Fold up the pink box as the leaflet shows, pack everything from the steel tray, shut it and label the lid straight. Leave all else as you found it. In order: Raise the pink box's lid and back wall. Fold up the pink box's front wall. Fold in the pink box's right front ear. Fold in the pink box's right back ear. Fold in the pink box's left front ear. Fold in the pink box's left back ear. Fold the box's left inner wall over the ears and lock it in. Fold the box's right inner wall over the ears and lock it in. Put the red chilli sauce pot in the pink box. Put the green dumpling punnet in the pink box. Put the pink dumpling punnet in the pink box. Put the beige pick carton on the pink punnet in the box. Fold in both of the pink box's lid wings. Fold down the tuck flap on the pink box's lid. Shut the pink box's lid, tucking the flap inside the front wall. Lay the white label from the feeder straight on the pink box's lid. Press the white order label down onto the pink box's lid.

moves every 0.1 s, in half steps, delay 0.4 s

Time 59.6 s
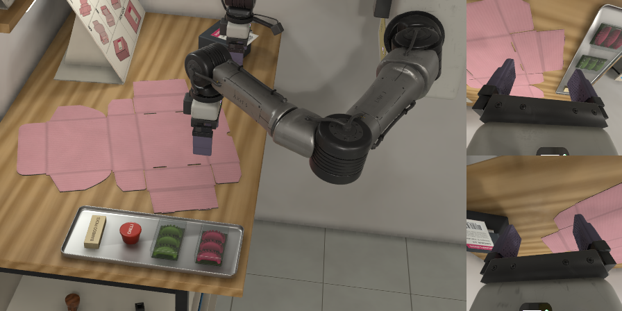C537 R516754687500600500488500401094e539715765 L499744582500600500488500401094e560708529

hold
B504500505
B514500517
B528500533
B541499549
B552497561
B559495569
B561492572
B558489570
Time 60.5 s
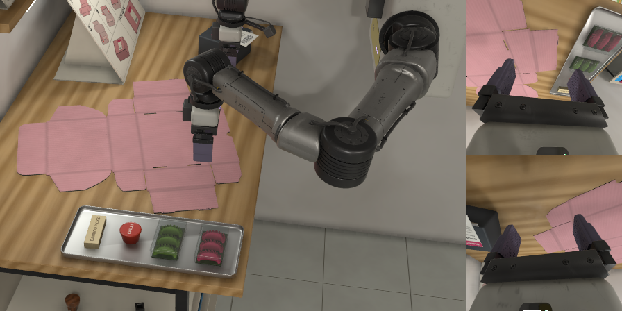C537 R508754681500600500494500400094e529715761 L498745575500600500494500400094e561708527

B552488563
B542488553
B530489539
B517493523
hold
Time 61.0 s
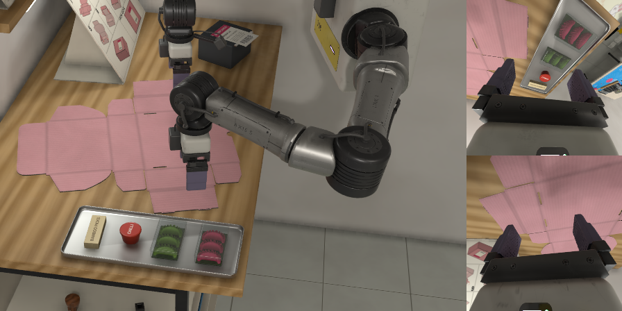C537 R477754656500600500519500402094e480715740 L493744551500600500519500402094e567708521

hold
hold
hold
hold
hold
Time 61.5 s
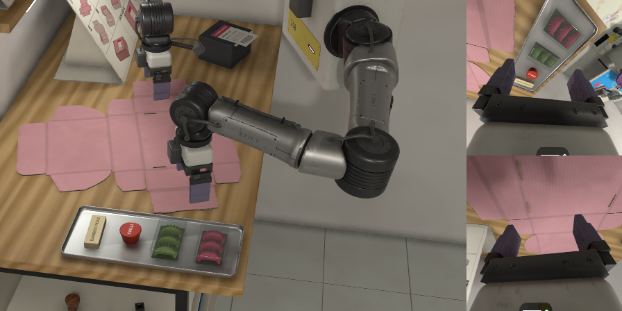C537 R467754647500600500529500404094e457715727 L493744544500600500529500404094e571708520

hold
hold
R472510490507478510460 L464516517500502500460
R443518482513454523460 L425534533500504500460
R427520477517444528460 L403542542500504500460
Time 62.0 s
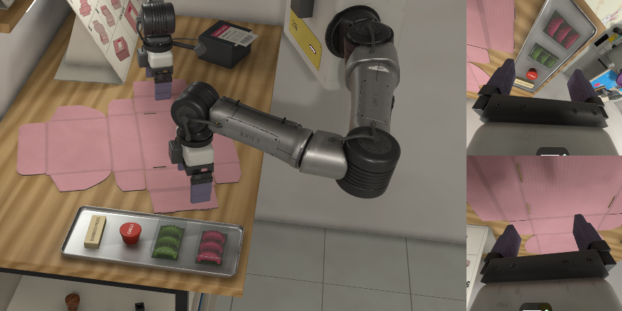C537 R468754647500600500528500404094e458715727 L494744544500600500529500404094e571708520

R429520478516444529500 L405540541500504500500
R433522474516442529460 L409540543499504501460
R433522474516442529460 L410542541499504501460
R432520473516442529460e501482472 L408542541499504501460
R430520474516444529460e501480477 L408540541501504501460
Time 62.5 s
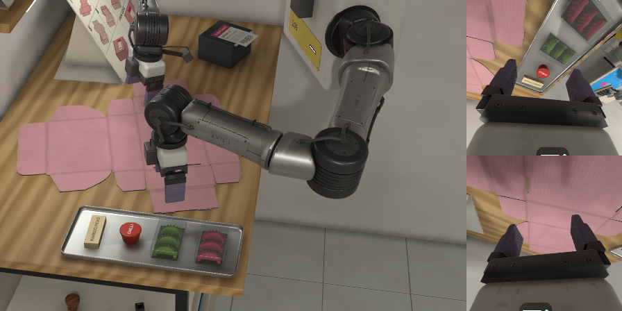C537 R456757643484599507555515418082e457713722 L479751550501600500527500404084e558712523

R431520471516442529460 L408540541501504501460
R432522473517442528460 L408542541499504501460
R433518472516442529467 L408540541499504501465
R433520472516444529500 L408540541499504501500e417508578
R439526472514446528500 L408540541499504501500e418506588
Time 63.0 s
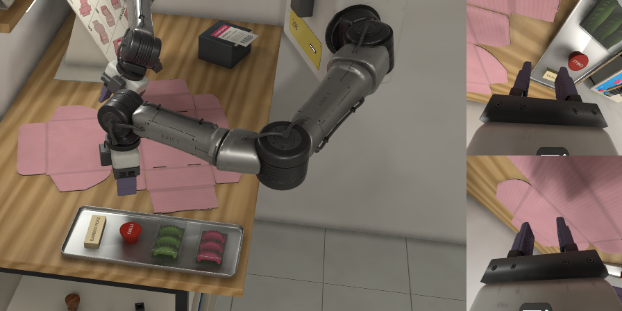C537 R439763637457590506581542458037e457709715 L455762561501600501523500403039e535717535

R447534475513454523500 L413536539500504503500e427506592
R470546484508470515500 L447524524
R489554494 L480508508
R502550496
R504536496
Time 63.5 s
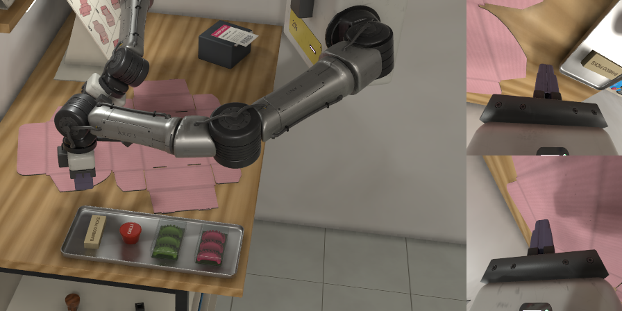C537 R422769630437577491577564506000e458709711 L431772572501600500520500402000e513721555

R500520500
Re501502499 L499500501
hold
hold
L498520504
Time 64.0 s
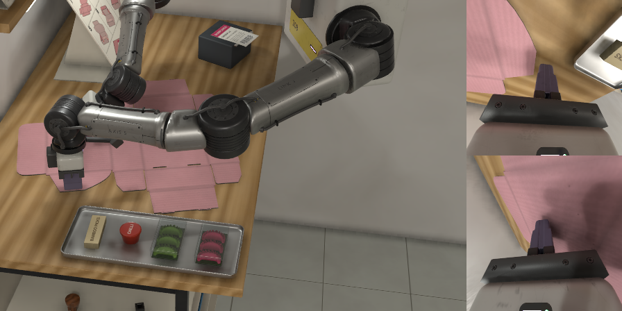C537 R419779628434574487573567514000e459715709 L427774574500600500519500402000e508722563

L497536506
L498540507
R499516501 L500528506499502499500
L500516503
L500506503500500500500
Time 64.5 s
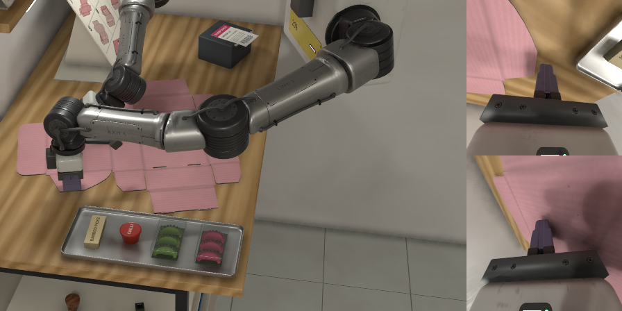C537 R419779628434574487573567514000e459715709 L426777574500600500519500402000e507722563

L498506507
L498506513
L496506520
L496506522
L498506521
L498502521
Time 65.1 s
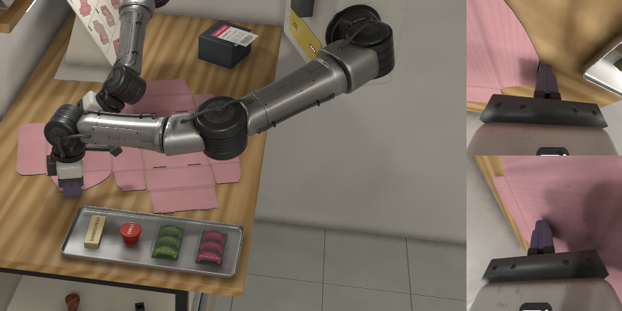C537 R419779628434574487573567514000e459715709 L426781575500600500519500402000e507725566

L498488524
L496470528
R501516501 L496458534
L497458535
L497464538
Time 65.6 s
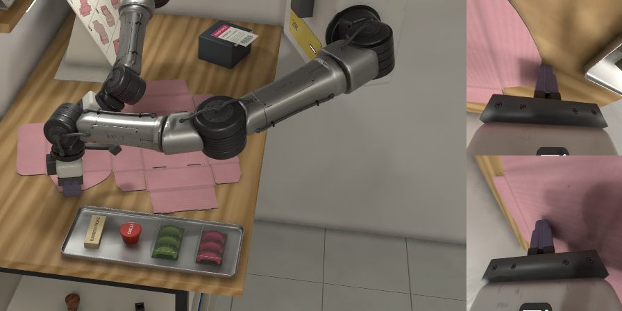C537 R419779628434574487573567514000e459715709 L426781576500600498520498402000e506725566

L495468545
L495478551
L495488551
L497500538
hold
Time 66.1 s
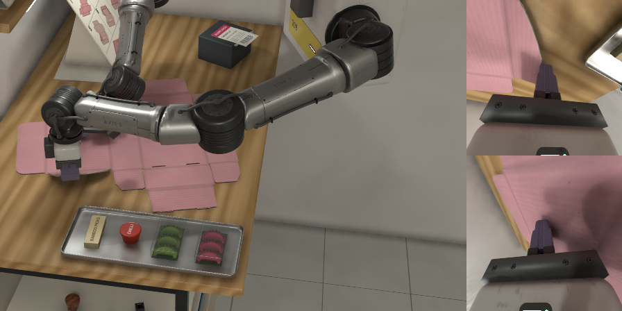C537 R419779628434574488572567514000e459715709 L425772580500600498520498402000e505721566

hold
hold
hold
L503498489525500504528
L505494479552500509500e527516456
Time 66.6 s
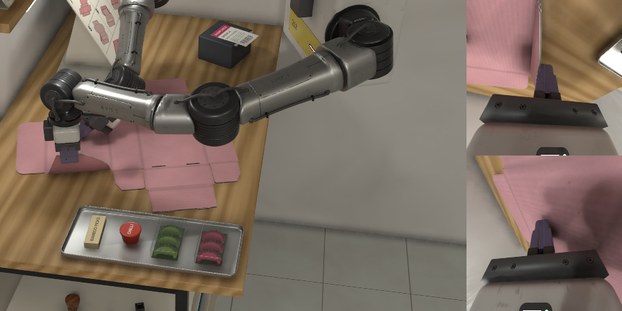C537 R419779628434574487572568514000e459715709 L423768588500600500519500402000e503719570

L506494471563500513500
R506512500 L504498475563500513500
R513490502 L505504479563500513500
R528470507 L507510480563500513500
R564470514500500494500e493470520 L508512482563500513500
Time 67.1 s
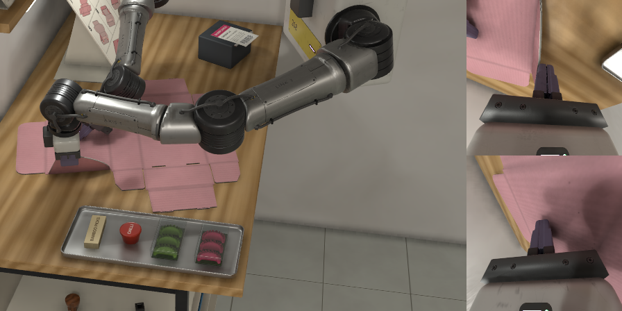C537 R419779628434574487572568514000e459715709 L424767586496597523518523404005e506721565

R597484523502500493500 L503512486559500511500
R613496526502500493500 L498518507536500507500
R616500526502500493500 L494526529
R618502528502502493500e500500503 L494532541
R618502525502502493500 L494530538500500500500
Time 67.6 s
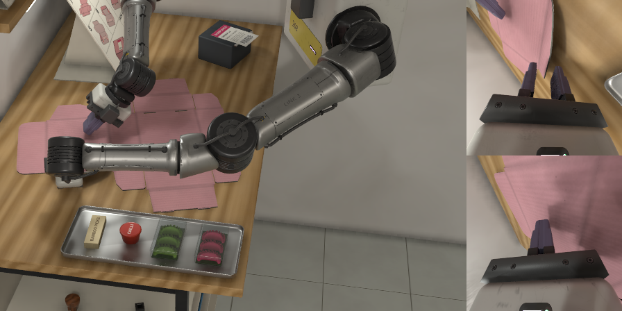C537 R428775630436575487574566514000e458711712 L425768580487569572513573433028e511731561

R609506522502500493500 L495520521
R597518520502500493500
R560530513
R524538505
R504530502501500499500 L500498500
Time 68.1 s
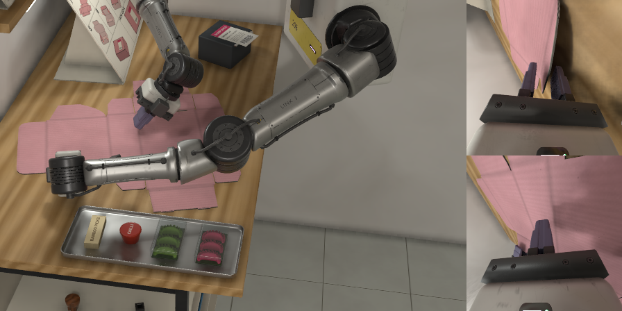C537 R458774637440579488578561515000e458711714 L424775587486560579511580441028e510736567

hold
hold
hold
hold
hold
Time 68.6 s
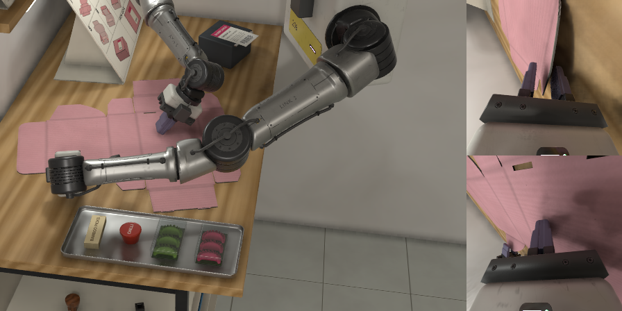C537 R469780639442580489579560515000e459717712 L423775588485560579511580441028e509736567

L503502500
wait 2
L503500500
hold
L503500500500500500472
L503502500
L504502499
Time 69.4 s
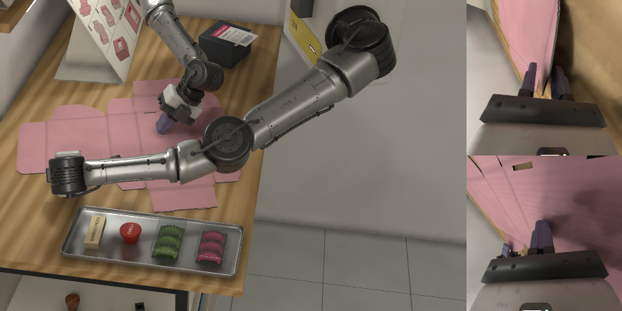C537 R469780639442580489579560515000e459717712 L423775588485560579511580441028e510736567

hold
hold
hold
L503498500500500503500
L508478500502500520500
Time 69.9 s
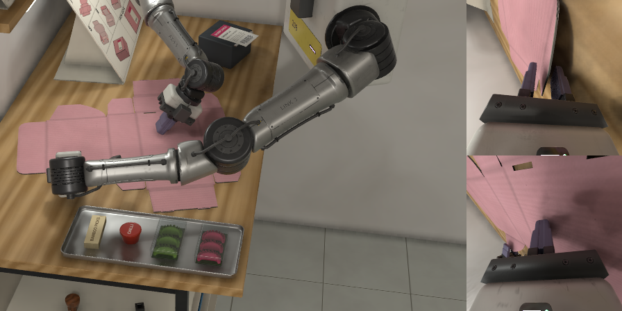C537 R469780639442580489579560515000e459717712 L424775588485560579511580441027e510737567

L517454501505502541500e564530436
L525438501505504555500e578532428
L532434503504504558500
L539432505503506560500
L546434506503508560500
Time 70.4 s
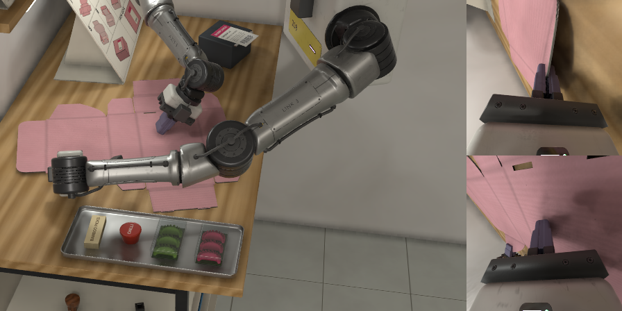C537 R469780639442580489579559515000e459717712 L424774588482559579507581441002e513739563

R499514501 L553438508503512560500
L558444510503516560500
L562450511503518560500
L565456511504520558500
L570464512502524558500
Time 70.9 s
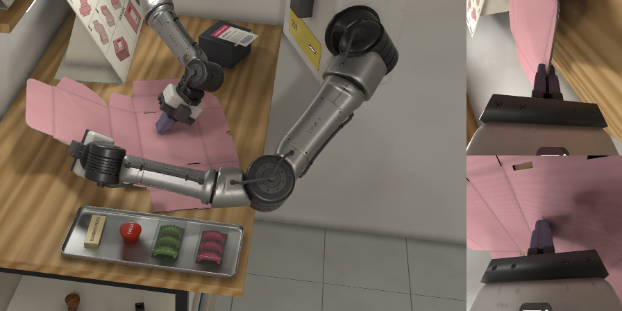C537 R469780639442580488579559516000e459717712 L432757588458541581463574443002e533748549

R500514500 L573474512497524557500e544534503
L574482513496524555500e539530505
R501514501 L577486513495526556500e535530509
R503502530500500497500 L577494513492526553500
R505484571500500494500e490476566 L574502513491526552500
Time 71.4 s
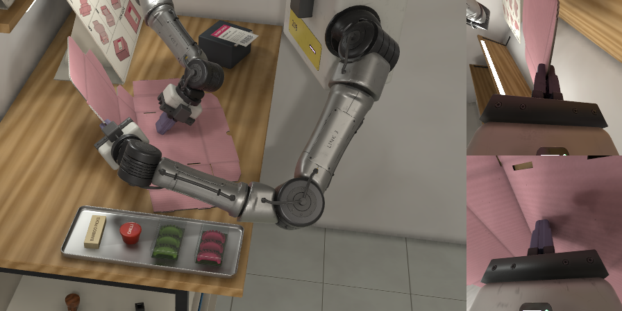C537 R469780639442581489579559516000e459717712 L447744590455514588422542453002e547758547

R505472612503502492500e490466601 L570506514488524552500
R502462620503502489500e495460621 L564512517485524549500
R495470621504500483500e507460635 L556516514485524543500
R490482623504500478500 L548518511484522536500
R487488625505500473500 L542520510483522532500
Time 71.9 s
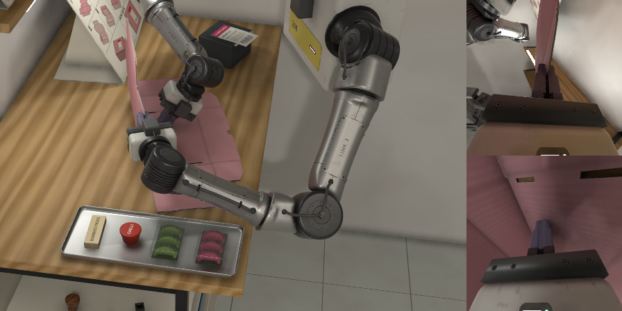C537 R469779642443581488580558516000e458715718 L464740593468500595405501468002e557766549

R486490624507500472500 L541522509482522533500
R488492600508500471500 L545528511477522537500
R493494566507500469500 L549536512473522541500
R498496540507500466500e521476538 L552542512468522545500
R500496527506502465500 L552544512465522545500
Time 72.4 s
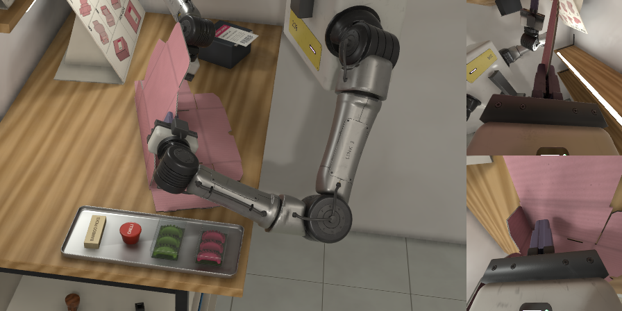C537 R468772673455589491587546517000e461706754 L478742596487503599409460489002e562769550

R499496517504502475500 L538534509473516533500
R500498508503500489500
L492492497502500487500
L471474492513494464500
L458462490519490450500
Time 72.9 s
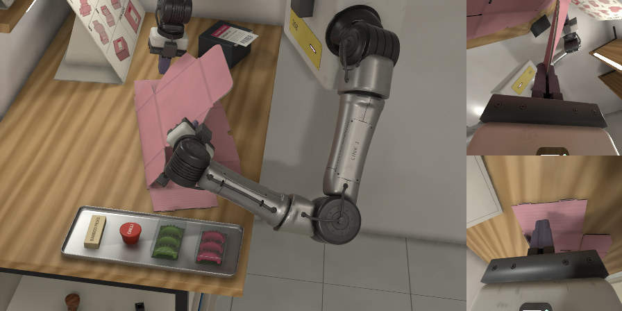C537 R467770694485599497597516519000e470700773 L492750599503525597434428520002e567769549

L454460491519488447500e462484494
L456466494518490446500e466482493
L462472494515490445500
L463478496514492447500
L462484497512492445500
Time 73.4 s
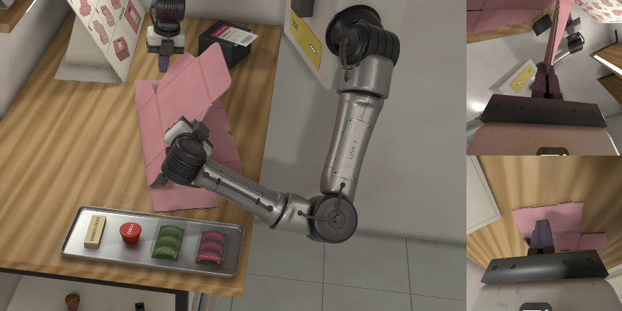C537 R467770695490599498598511519000e470699774 L489747599505521598424437517002e563768549

L459492497511494444500
L459502497511494444500
L459510497511496444500
L460514498510498442500
L473512500505498458500
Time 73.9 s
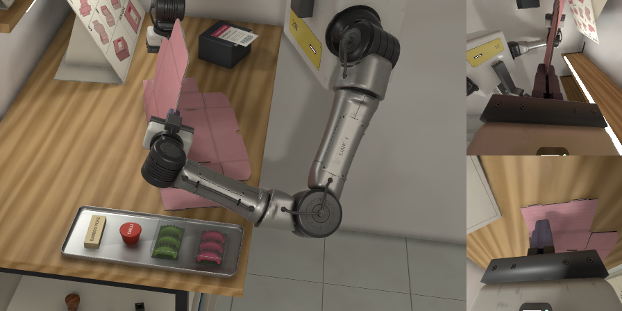C537 R466770695490599498598511519000e470700774 L479740597503505600402479504002e555764548

L490508501501498480500
hold
hold
hold
hold
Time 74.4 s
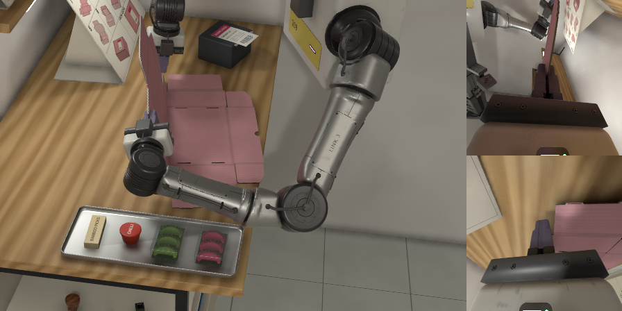C537 R466770695490599498598511519000e470700774 L468741596500496600403526501002e548762549

hold
L499500501
hold
hold
hold
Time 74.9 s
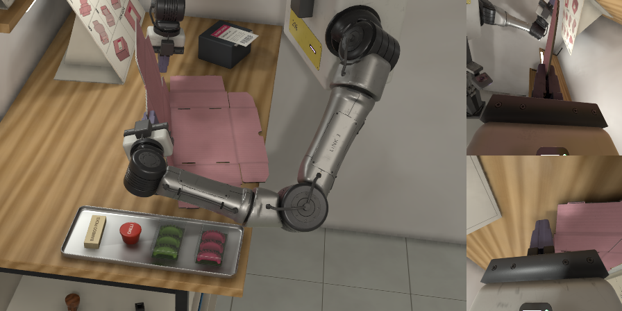C537 R467770695490599498598511519000e470700774 L468741596499496600404528500002e549762549

hold
R499500499 L499500499 B499501499
R496500498 L496500498 B498501499
R493500498 L494498497 B497501498
R490500498500498500500 L493500498 B496502498
R486500497 L492500497 B494503497
R483500494 L490500495501498501500 B493503496
R483502494500498500500 L490500495501496501500 B492503495
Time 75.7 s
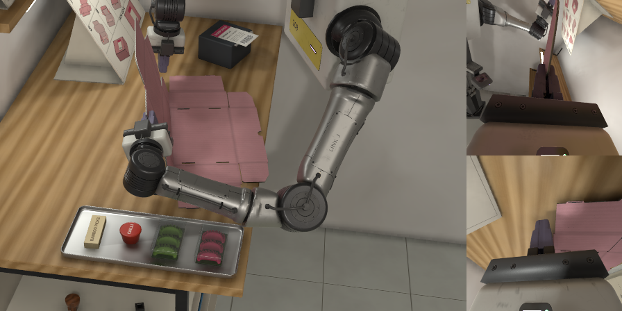C537 R467770695490599498598511519000e471700774 L468741596499496600404528500002e548762549

R480500496 L487500495e494494497 B492503495
R478500493500498500500 L485500495501498499500 B491504494
R475500490 L482500492501498499500 B489505493
R474500489500496500500 L482498489500496500500 B488505493
R472500493 L483500491 B488505493
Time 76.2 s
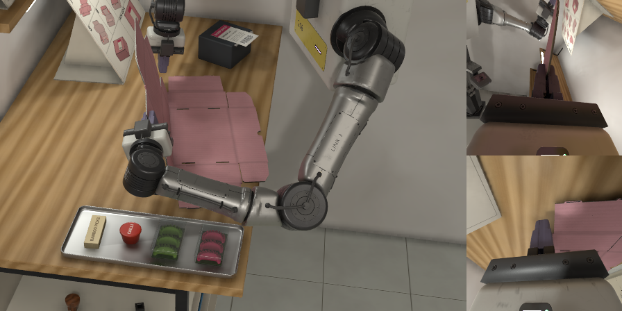C537 R467770695490599498598510519000e475700774 L468741596499496600404527501002e548761550

R471500492500496500500 L482500492501496501500 B487505492
R465500489 L478500491 B486505492
R465500489500498500500 L476500489500496500500 B485505491
R467500487500496500500e491496484 L476500489501496499500 B485506491
R465500489e491492484 L476500489501496499500 B485506491
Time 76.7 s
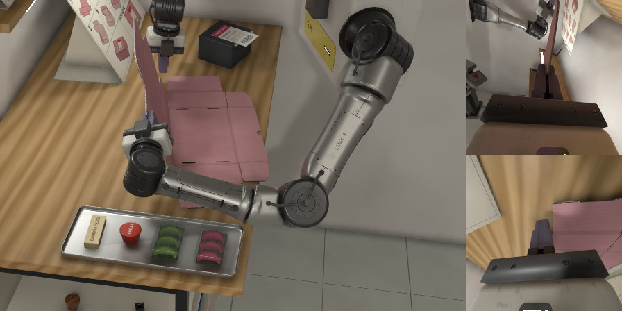C537 R467770695490599498598510519000e482699773 L468741596499496600404528500002e548759550

R462500486499496501500 L477500486500496500500 B484506491
R461500487500496500500 L475500488500496500500 B483506490
R464502487500496500500 L475500488501496501500 B483506490
R462500486500496500500 L477500486501496501500 B483505490
R461498484499496501500 L474498486500494500500 B484505490
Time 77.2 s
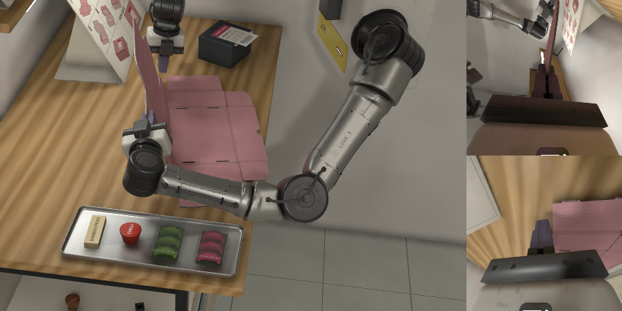C537 R466770695490599498598510519000e491699771 L468742596500496600404528501002e548758552

R461498487500496500500 L474498486 B484506490
R462500486500496500500 L475500485503496500500 B484506491
R463500483 L475500485503496500500 B483505491
R465500486500496500500 L475500488500496500500 B484504491
R465500489501496501500 L476500489500496500500 B484504491
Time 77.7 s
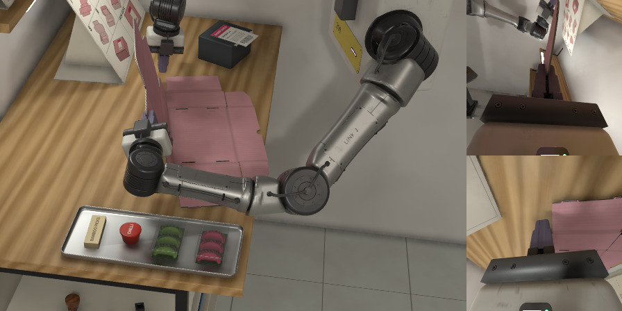C537 R466770695490599498598510519000e500700768 L468741597500496600404527501002e549755555

R464500487e487498471 L477498486 B485505491
R467500484499498501500e490496474 L478498485500496500500e486482502 B486505491
R470500484499496501500 L481498485500496500500 B486503492
R469498490500496500500 L481500488501496501500 B487503493
R473500492 L482502495 B488503493
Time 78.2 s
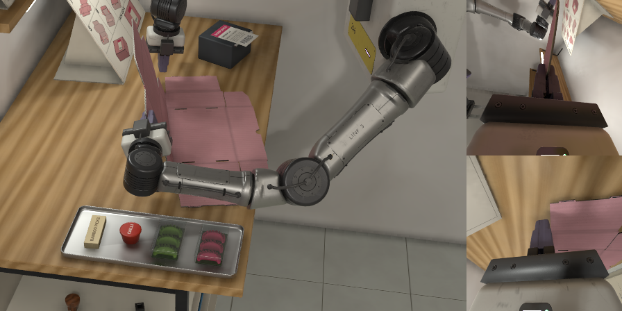C537 R466770696490600498598510519000e509701764 L468742597500496600404528501002e549751558

R474500486500498500500 L482500489501496499500 B489503493
R475500488 L484498488 B489503494
R479500492500498500500 L485500489 B490502495
R483500494 L488500492500498500500 B492502496
R485500495500498500500 L489500497 B493502496
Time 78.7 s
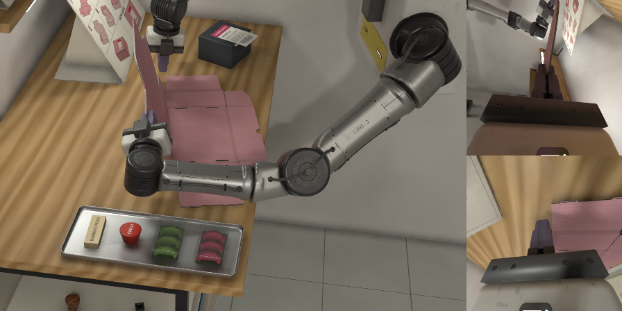C537 R466770696490600498598510518000e517701760 L468742597500496600404527501002e549747561

R485498492 L489498494 B494501496
R489500494 L493498495501498501500 B495501497
R493500498 L496500498 B497501498
R494500497
B499500500
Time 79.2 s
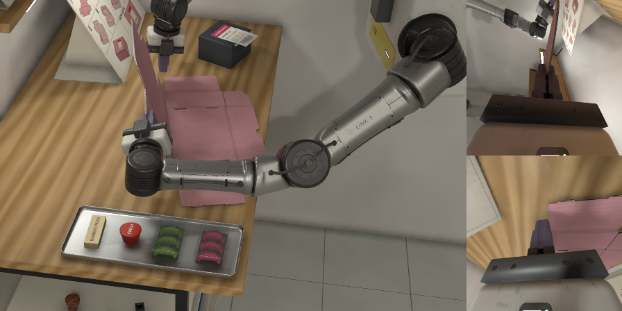C537 R467770695490600498598510518000e521702757 L468742597500496600404528501002e549743563

hold
R500500500501498501500
hold
hold
hold
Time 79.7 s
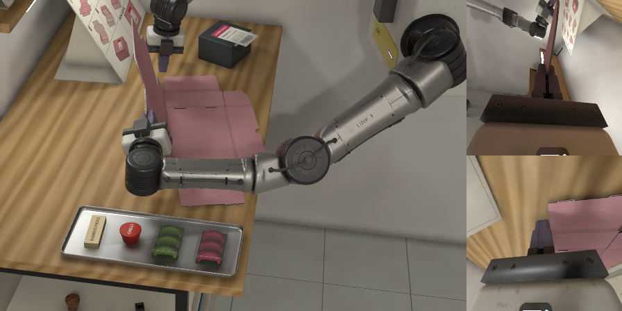C537 R466770695490600498598510518000e523703756 L468741597499496600404527501002e549742564

hold
R542500478 L500500500500500500540
R586500454500502497500 L500500500500500500540
R609500444500504494500 L501500499500500500540
R609498444500504494500e499488496 L502500493500500500540
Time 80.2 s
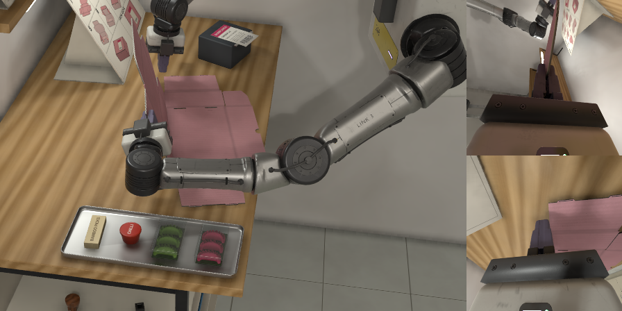C537 R466770695490599499598510519000e523703756 L468741597499496600404527501002e549742564

R606496444502504496500e495488486 L504502463500500500540
R602498445e493490477 L511504435496500501539
R587502453499502496500e493496477 L531508450486500502500
R570502461499502496500 L551512488479502503500
R558502469 L563514516474502505500
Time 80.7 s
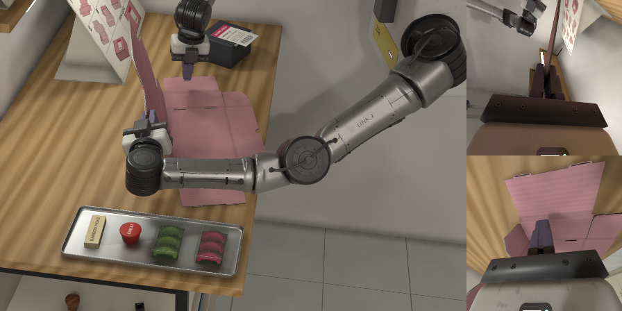C537 R486770685492600499598508517000e523701757 L468741596500496600404528501011e549742564

R560506467502502496500 L568518524469502504500
R567506455502502496500 L578520537457502507500
R576510441500504494500 L581528553449504509500
R582514436e486510434 L557546578442504510500e534504469
R582518433500504494500e488512424 L524560597439504510500e490492495
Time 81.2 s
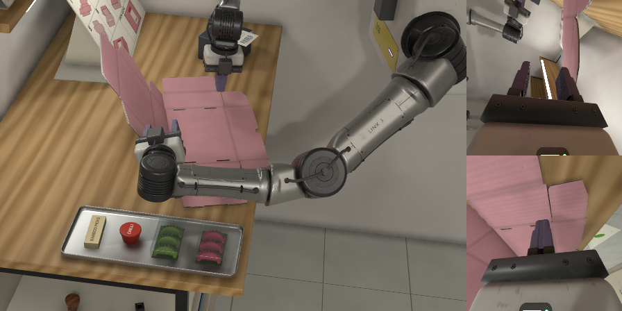C537 R507770674494600499599506515000e521700751 L477744589500510600403525498050e558744554

R579518433 L497566609439504510500
R574516435502504496500 L482564608439504510500
R547510457500502497500 L480564605439504510500
L481564598442502510500
R500502503 L487566574456502508500
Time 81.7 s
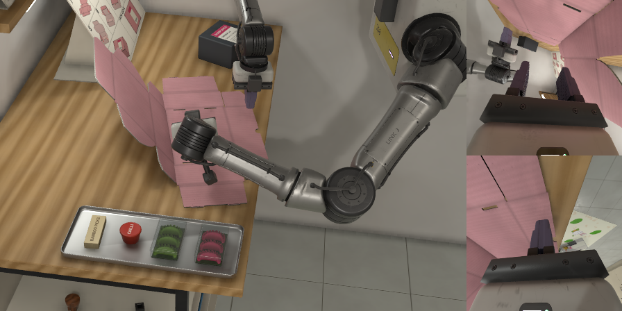C537 R525772660497600500599503512000e518702736 L493752603500549587402516491050e569747544

L491566543474502505500
L498558513
L501544499
L501522499
L500516500
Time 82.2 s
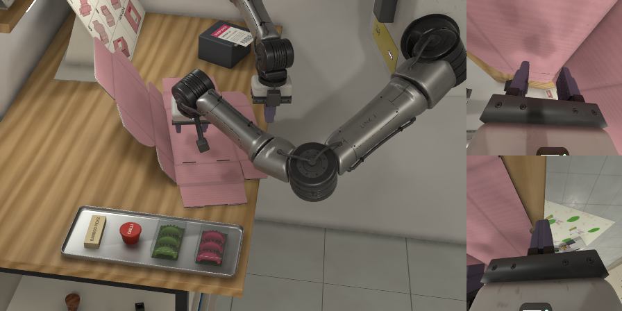C537 R537775650500600501599500510000e517706725 L489771631496588548401501490050e553745559

hold
hold
R490510512500494500500
R481524523500488500500
R481532520500490500500 L500518500
